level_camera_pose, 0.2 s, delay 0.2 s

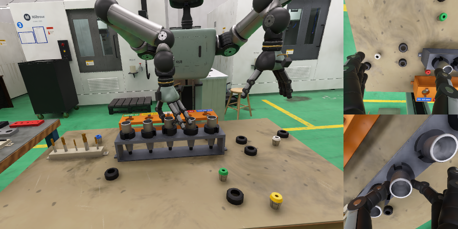R -27 294 689, 1 100 0, 78 -1 -62, 32, tips 0 -26 144, 23 89 140, 0 24 146, -23 89 140. L 329 185 645, -1 100 0, -100 -1 -1, 126, tips 0 76 145, 23 -74 147, 0 -74 147, -23 -74 147. Base. Camera 450, -2 36 93, 100 5 0
R493573422501600500578499438032t500500500i500500500m500500500r500500500 L582546411499600500400499499126t500500500i500500500m500500500r500500500 B500500500

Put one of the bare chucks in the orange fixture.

R494550423501600500580499440018t500523491i500492505m500464483r500492504
